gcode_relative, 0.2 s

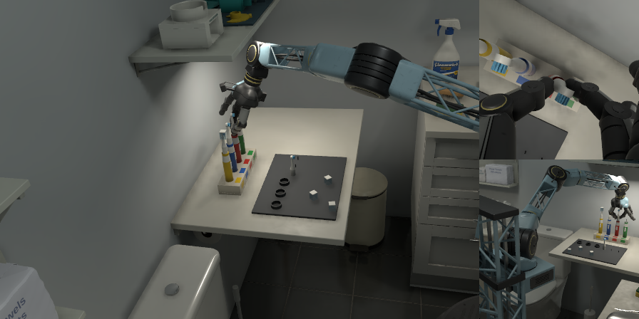R 998 121 1016, 37 24 -90, 70 -71 10, 9, tips 0 -17 174, 30 95 176, 0 15 177, -30 102 174. Base. Camera 35 1268 1800, 55 -65 -52, -81 -58 -12

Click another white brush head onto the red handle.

G91 G1 X-0.1 Y-0.2 Z-6.2 A0.0 B0.0 C0.0 S0.1
